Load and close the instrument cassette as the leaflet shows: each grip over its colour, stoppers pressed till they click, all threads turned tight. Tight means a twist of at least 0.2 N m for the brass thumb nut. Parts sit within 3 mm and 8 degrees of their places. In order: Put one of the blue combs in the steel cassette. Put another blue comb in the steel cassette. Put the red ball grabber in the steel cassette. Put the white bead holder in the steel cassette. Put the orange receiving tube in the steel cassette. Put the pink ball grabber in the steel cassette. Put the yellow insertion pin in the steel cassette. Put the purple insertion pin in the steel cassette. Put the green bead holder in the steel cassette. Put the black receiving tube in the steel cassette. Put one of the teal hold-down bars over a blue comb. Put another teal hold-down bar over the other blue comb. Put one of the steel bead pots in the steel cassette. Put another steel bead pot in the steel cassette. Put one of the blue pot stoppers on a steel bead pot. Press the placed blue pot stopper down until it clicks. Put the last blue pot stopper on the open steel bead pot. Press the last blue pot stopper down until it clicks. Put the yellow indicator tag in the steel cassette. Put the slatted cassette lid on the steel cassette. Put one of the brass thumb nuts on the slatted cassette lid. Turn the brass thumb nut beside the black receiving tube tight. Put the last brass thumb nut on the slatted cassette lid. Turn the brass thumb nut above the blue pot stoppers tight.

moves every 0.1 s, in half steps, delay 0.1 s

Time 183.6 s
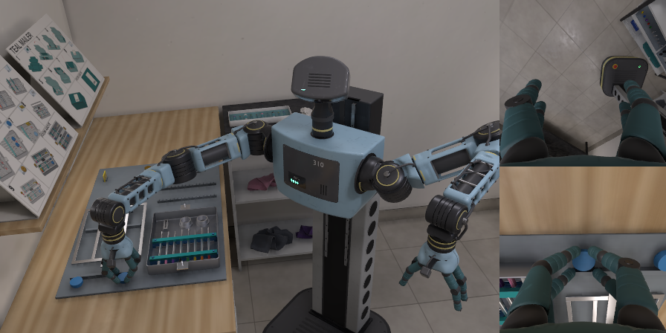C531 R395736502499600501400499491008t519491631i519515631m481523629r481481631e433688568 L596716457499600500423499564112t519566631i519434631m481434631r481566631e645652515

Ri500499500
Rt500505497i500490497m500494500r500508498
Rt500506497i500488496m500491499r500511497
R499512503t500505497i500488496m500490499r500512497
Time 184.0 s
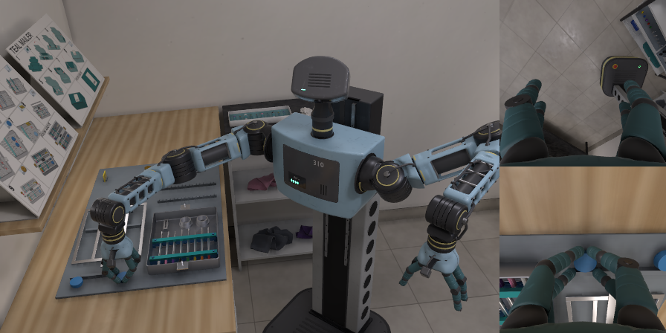C531 R395736502498600501400499491000t519496630i519511630m481523629r481481631e433688568 L596716457500600500423499564112t519566631i519434631m481434631r481566631e645652515

R499502503t500505498i500491496m500489498r500513496
R498484504i500490495m500490498r500514495
R500458510t500506497i500489495m500492498r500514495
R506430520t500507497i500488495m500493498r500516494
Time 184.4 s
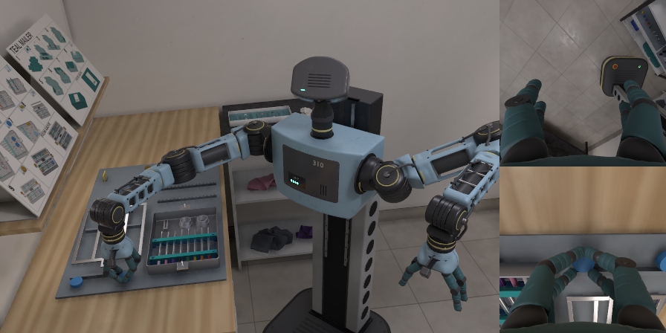C531 R395734502500600501400500491000t519497629i519508629m481512627r481488629e432688569 L595716457500600501423499564112t519566631i519434631m481434631r481566631e645652515

R527420549500500500500t500509496i500486494m500493498r500513495
R548428579503500501500t500510495i500485493m500494498r500508497e463488591
R563452605506500501500t500499502i500499502m500504505r500495505e463500618
R572476618507500500500
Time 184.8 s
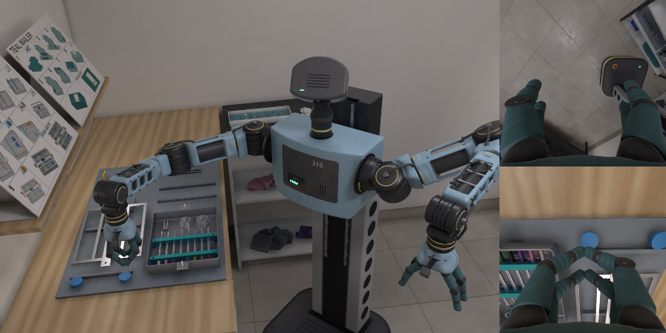C531 R401723512499600501400499491000t519497630i519508630m481510628r481496627e427686581 L595716457500600501423499564112t519566631i519434631m481434631r481566631e645652515

R562494600i500497501m500502503r500497504
R540502565i500495500m500498501r500501502
R519502531m500496500r500503500
Rm500496500r500503500
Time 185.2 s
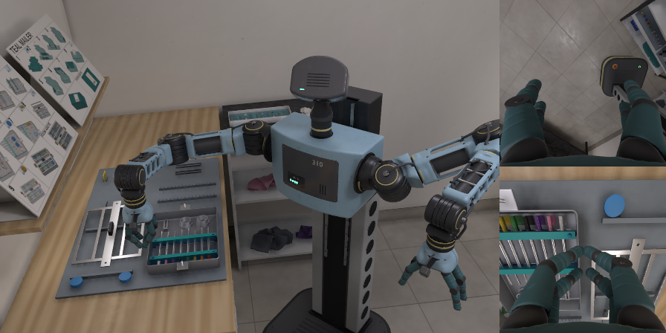C531 R408722524499600503400499491000t519494632i519508632m481511631r481494631e425687594 L595716457500600500423499564112t519566631i519434631m481434631r481566631e645652515

Rm500496500
Rm500496500
R501498502500500500500m500495500
R501498502t499504498i500492497m500496498r500505498
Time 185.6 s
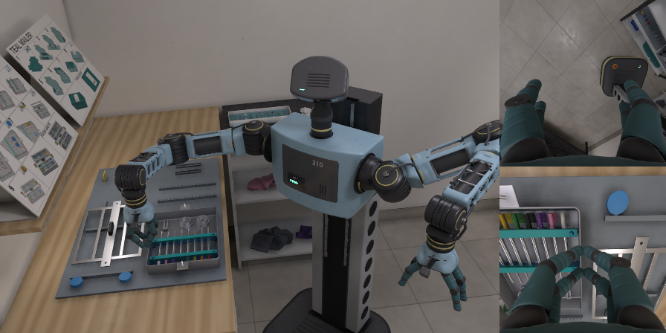C531 R409722524499600504400500491000t519494632i519507633m481508632r481494631e425687594 L595716457500600500423499564112t519566631i519434631m481434631r481566631e645652515

Ri500493497m500497498r500505498
hold
Rt500504498i500493497m500496498
Rt500505498i500492497r500505498
hold
Rt500504498i500493497
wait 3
R497504495t500503498i500495497m500496498r500504498
R490508485t500495500i500503499m500503500r500496500
R483512473498500501500t500483500i500516499m500514500r500484500
R478516462497500499500t500478500i500522499m500519500r500478500
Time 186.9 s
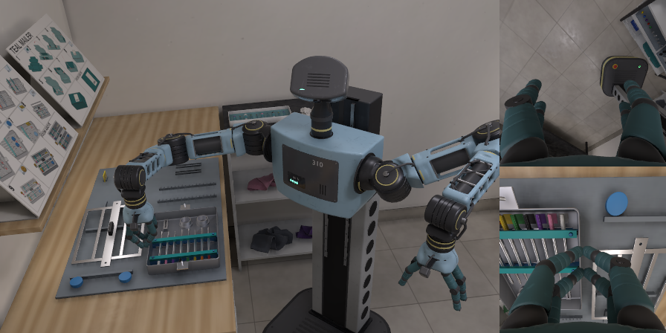C531 R408723523499600504400500491000t518492631i519508631m481509631r481493631e425688592 L595716457500600500423499564112t519566631i519434631m481434631r481566631e645652515

R472520449i500519500
R468526440496500501500i500511500
R463528433i500504500
R462530431496500501500
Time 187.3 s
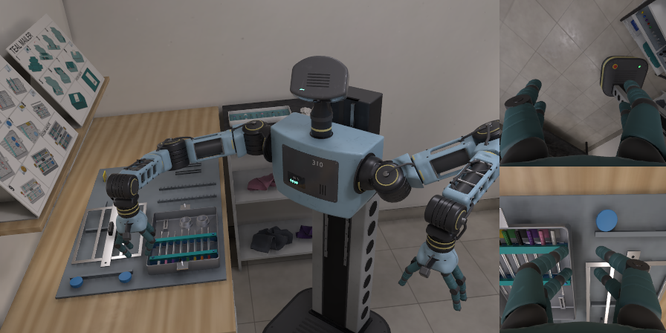C531 R403726514500600502400500491040t518472631i519528631m481527631r481474631e427688583 L595716457500600500423500564112t519566631i519434631m481434631r481566631e645652515

R465526436
R470524446t500501500i500499500
R475518457497498502500
R480514468
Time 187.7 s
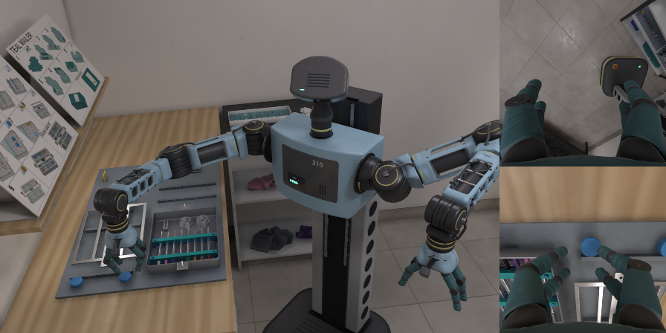C531 R397731504501600501400501491040t518472631i519528631m481527631r481473631e431687570 L595716457500600500423500564112t519566631i519434631m481434631r481566631e645652515

R489508481
hold
hold
hold
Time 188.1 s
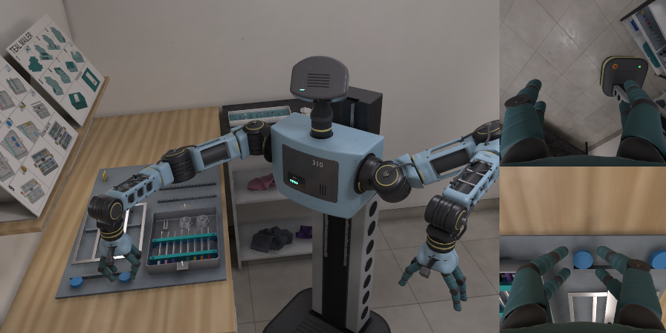C531 R395732501500600500400500490039t518472631i519527631m481527631r481473631e433687567 L595716457500600500423499564112t519566631i519434631m481434631r481566631e645652515

hold
R501510502
R501522502
R501530502
R501530502
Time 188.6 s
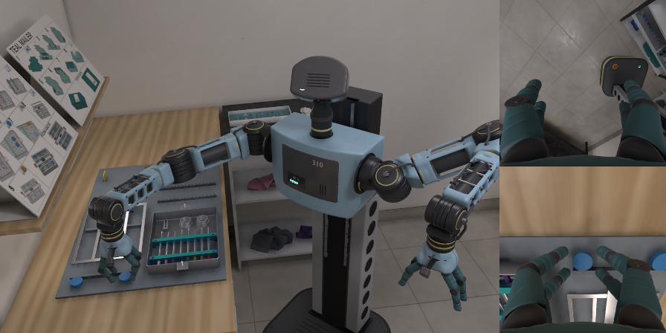C531 R396734501500600500400500490039t518472631i519527631m481527631r481473631e433688567 L595716457500600500423499564112t519566631i519434631m481434631r481566631e645652515

R499520503
hold
R501504504
Rt500505500i500494500m500495500r500505500
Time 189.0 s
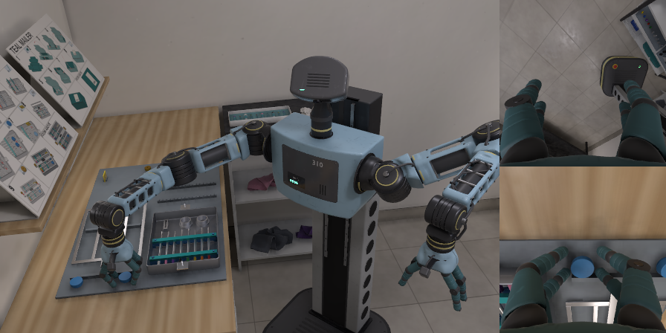C531 R395738500500600500400500490039t518472631i519527631m481527631r481473631e433689567 L595716457500600500423499564112t519566631i519434631m481434631r481566631e645652515

hold
Rt500505500r500505500
Rt500503499i500496499m500497499r500504499
R501498502t500505499i500493498m500494499r500507499
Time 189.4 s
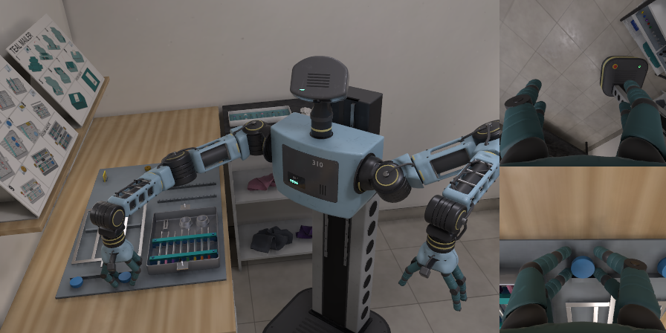C531 R395738501500600500400500490028t518477631i519522631m481523631r481477631e433689567 L595716457500600500423499564112t519566631i519434631m481434631r481566631e645652515

R502498496t500501500i500500499m500498500r500501500
R502498492i500502500
R503500486i500503501
R503500486t500495500i500505501m500502500r500497500
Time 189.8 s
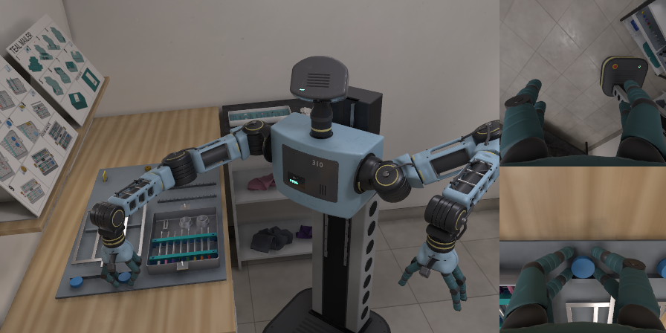C531 R396738500500600500400500490025t518479631i519521630m481523631r481478631e434689565 L595716457500600500423499564112t519566631i519434631m481434631r481566631e645652515

Rt500496500
R502498496r500497500
Rr500499500
hold
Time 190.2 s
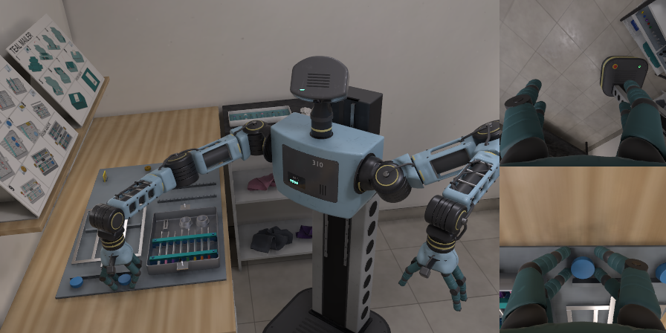C531 R396738498500600500400500490032t518475631i519524631m481524631r481475631e435688564 L595716457500600500423499564112t519566631i519434631m481434631r481566631e645652515

R500500507
R500500510
R499500516
R499500516
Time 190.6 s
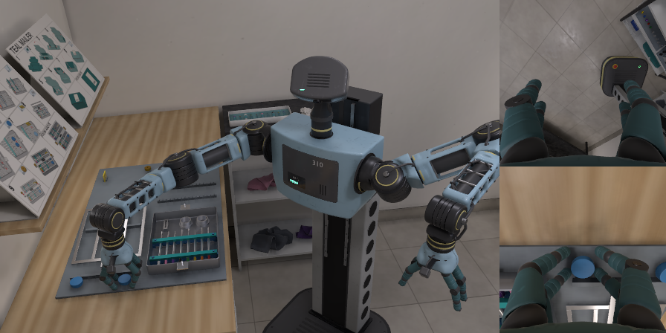C531 R396738499499600500400500490033t518475631i519525631m481525631r481475631e435689565 L595716457500600500423499564112t519566631i519434631m481434631r481566631e645652515

R500500514
hold
hold
hold
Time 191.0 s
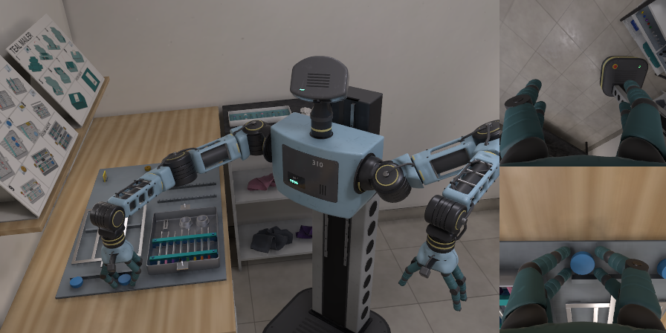C531 R396738500500600500400500490033t518475631i519525631m481525631r481475631e434689567 L595716457500600500423499564112t519566631i519434631m481434631r481566631e645652515

R501498502
hold
Rt500502499i500496499m500496499r500504499
R501498504t500507498i500489497m500489497r500511497
Rt500504500i500495500m500495500r500505500
Rt500503501i500497501m500497501r500503501
Rt500502501i500498501m500498501r500502501
